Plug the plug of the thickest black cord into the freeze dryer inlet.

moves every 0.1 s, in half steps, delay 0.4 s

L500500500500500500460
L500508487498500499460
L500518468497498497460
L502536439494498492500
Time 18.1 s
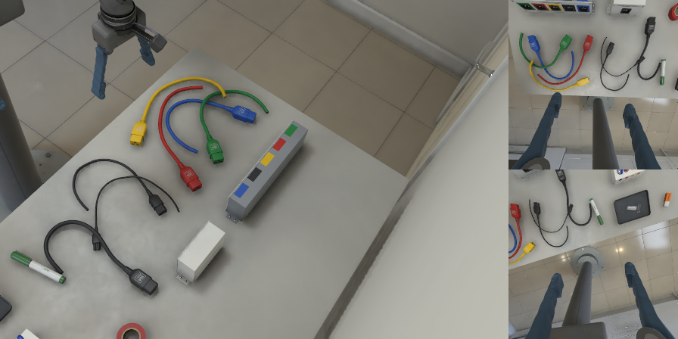C557 R397725401500600500433500426124e327677358 L464732444500600500433500426124e481668526

L505550413493496489500
L505560396489496488460
L505566387489494488479
L506568386488494485500
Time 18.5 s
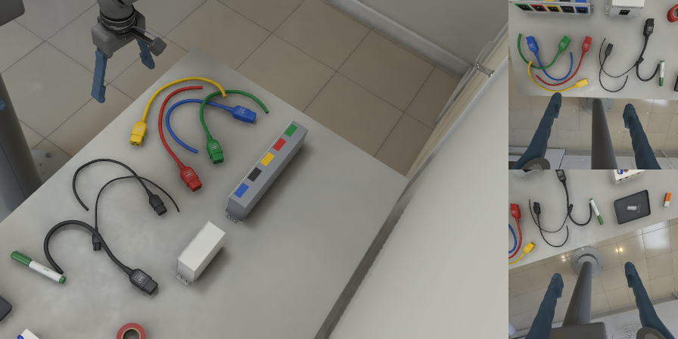C557 R397725401500600500433500426124e327677358 L464734441501600499433500425120e482668524

L506570386488494485500
L508570386488496485500
L508570386488496485500
L510570387488496485500
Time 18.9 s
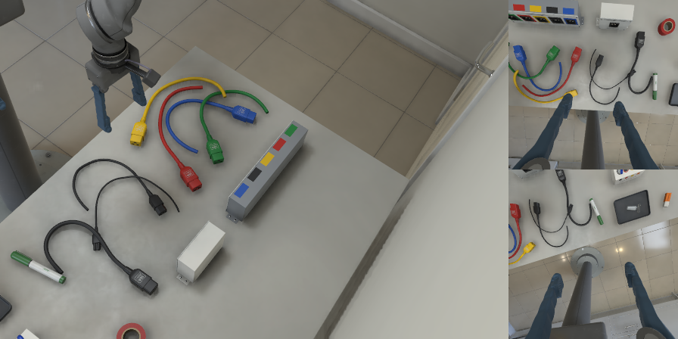C557 R397725401500600500433500426124e327677358 L464744425507600495436501424084e481672511

L508572386486494485500
L509574389486494487500
L511576389486496487500
L512576392488496485500
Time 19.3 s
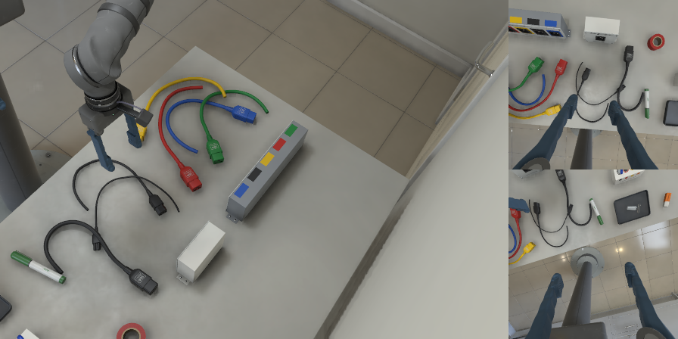C557 R397725401500600500433500426124e327677358 L466755406515598490438502422064e477678495

L514578393488496485500
L515580395488494485500
L518584400486494485500
L519584409488496485500
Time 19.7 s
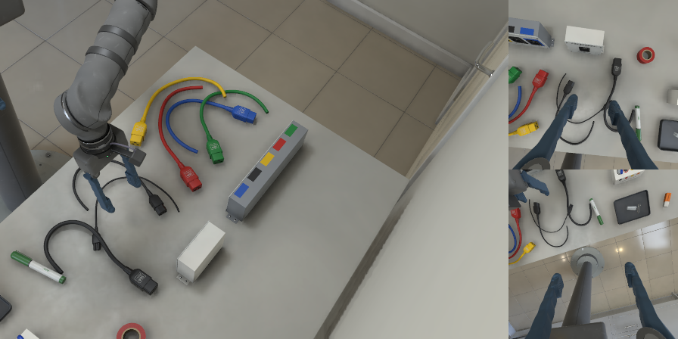C557 R397725401500600500433500426124e327677358 L467767388523596485440501420064e471687480

L520580424489498488500
L520568443493498491500
L519552464
L514534479
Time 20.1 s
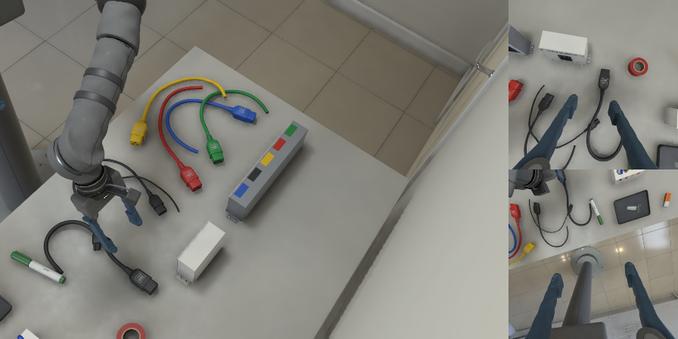C557 R397725401500600500433500426124e327677358 L469780371530593480443501418064e462698466

L508518490
hold
hold
hold
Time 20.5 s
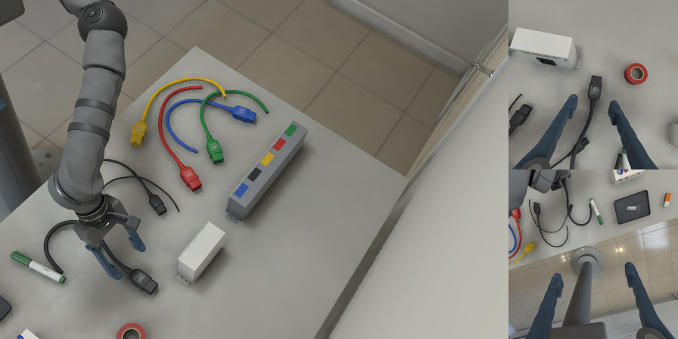C557 R397725401500600500433500426124e327677358 L472791362534591478444501417064e453709458

hold
L505510498
L508522494
L513538492
L517546489
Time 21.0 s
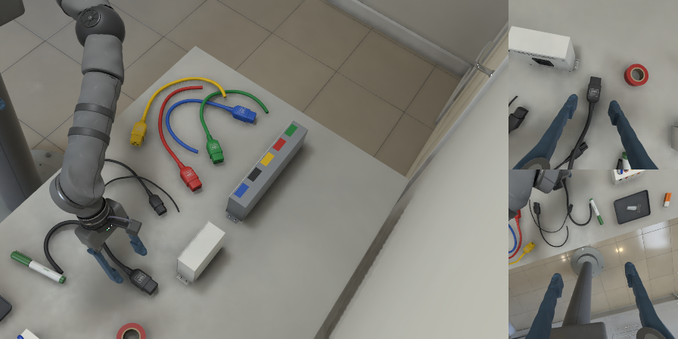C557 R397725401500600500433500426124e327677358 L473793361535591477444500417064e452712457

L519548488
L517544489
L514534490
L510524495498500499460
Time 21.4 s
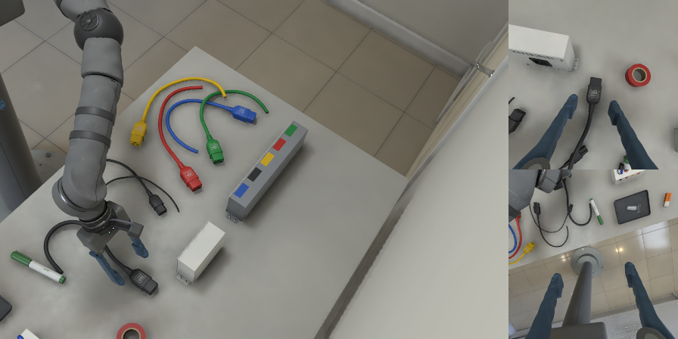C557 R397725401500600500433500426124e327677358 L474796361535591477444500417064e450714456

L506514496498500499460
L503508497498500499460
hold
L501502498500500500460
